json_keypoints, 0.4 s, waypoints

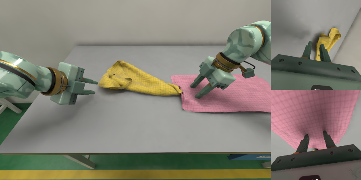R 563 -245 160, 0 28 -96, -100 1 0, 46. L 547 158 194, 56 -37 -74, 69 -28 67, 26. Base. Head 0 48. Camera 267 0 489, 67 0 -74, 0 -100 0
{"right": {"points": [562.8, -277.8, 275.2, 596.1, -245.0, 159.8, 530.1, -244.3, 159.9]}, "left": {"points": [479.3, 202.9, 282.9, 563.0, 152.0, 209.8, 531.3, 164.9, 179.0]}, "base": [0.0, 0.0, 0.000], "head": [0.000, 0.836]}

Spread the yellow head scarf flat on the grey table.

{"right": {"points": [563.0, -277.9, 274.7, 596.2, -245.1, 159.3, 530.1, -244.3, 159.4]}, "left": {"points": [475.1, 185.5, 272.3, 564.3, 124.7, 211.4, 527.6, 147.2, 166.7]}, "base": [0.0, -0.1, 0.000], "head": [-0.001, 0.835]}
